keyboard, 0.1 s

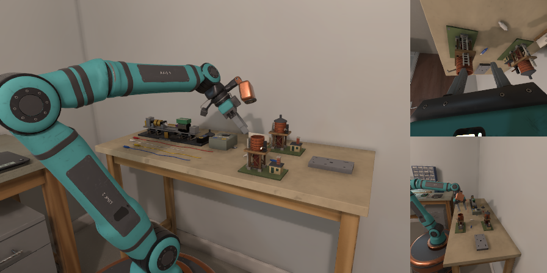R 132 252 946, 60 80 -6, 9 0 100, 54. Camera 396, -1 28 96, 100 3 0

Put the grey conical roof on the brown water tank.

> a6 f1 w17 q4 x7
